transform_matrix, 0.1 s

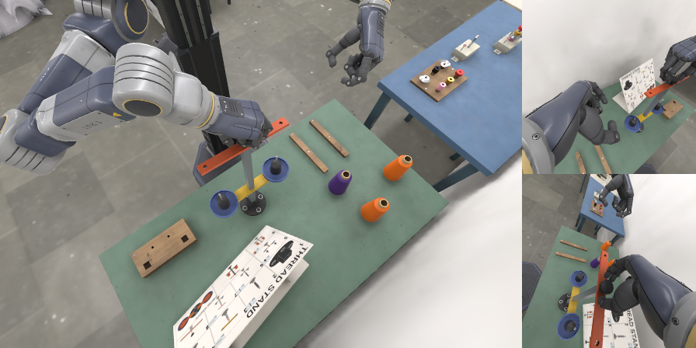R 411 -148 451, -2 0 -100, 37 93 -1, 39, tips 14 20 125, 24 74 125, 7 74 126, -9 40 65, -22 39 59. L 415 106 463, -16 -60 -79, -96 26 0, 23, tips 17 -20 107, 17 -73 108, 6 -44 74, -10 -40 66, -21 -39 60. Base. Camera 657 -282 900, -33 23 -92, 61 79 -1
right matrix: -0.931 0.365 -0.016 0.411 0.365 0.931 -0.001 -0.148 0.015 -0.006 -1.000 0.451; gripper: 0.039; thumb: 0.014 0.020 0.125; index: 0.024 0.074 0.125; middle: 0.007 0.074 0.126; ring: -0.009 0.040 0.065; little: -0.022 0.039 0.059
left matrix: -0.209 -0.964 -0.162 0.415 -0.759 0.264 -0.595 0.106 0.617 -0.001 -0.787 0.463; gripper: 0.023; thumb: 0.017 -0.020 0.107; index: 0.017 -0.073 0.108; middle: 0.006 -0.044 0.074; ring: -0.010 -0.040 0.066; little: -0.021 -0.039 0.060
base: 0.000 0.000 0.000

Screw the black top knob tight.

right matrix: -0.997 -0.071 -0.010 0.411 -0.071 0.997 0.001 -0.147 0.010 0.001 -1.000 0.451; gripper: 0.037; thumb: 0.015 0.023 0.125; index: 0.024 0.071 0.125; middle: 0.006 0.071 0.126; ring: -0.010 0.040 0.066; little: -0.022 0.039 0.060
left matrix: -0.209 -0.964 -0.163 0.415 -0.758 0.265 -0.596 0.106 0.618 -0.001 -0.787 0.463; thumb: 0.017 -0.021 0.107; ring: -0.010 -0.040 0.065
